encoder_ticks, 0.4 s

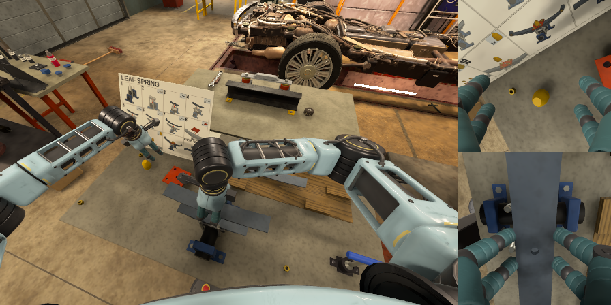R joints 67 18 -81 119 71 -100 122, 312 15 189, 0 3 -100, 91 -42 -1, 36, tips 19 -26 130, 19 26 131, -19 26 131, -19 -26 131. L joints 61 46 -69 85 -125 69 -108, 611 269 137, 39 2 -92, -76 -56 -34, 94, tips 18 55 131, 19 -56 131, -19 -55 131, -19 55 131. Torso joints 775. Base. Head -6 52. Camera 130 -5 664, 62 -6 -79, -10 -100 0
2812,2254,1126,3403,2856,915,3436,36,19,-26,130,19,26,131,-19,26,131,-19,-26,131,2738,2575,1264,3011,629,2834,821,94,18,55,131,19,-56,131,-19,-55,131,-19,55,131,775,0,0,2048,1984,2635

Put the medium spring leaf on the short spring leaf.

2807,2205,1088,3354,2832,919,3439,21,19,-4,122,19,-8,116,-19,-8,116,-19,8,115,2738,2576,1264,3012,628,2833,822,94,18,55,131,19,-55,131,-19,-55,131,-19,56,131,775,0,0,2048,1982,2635
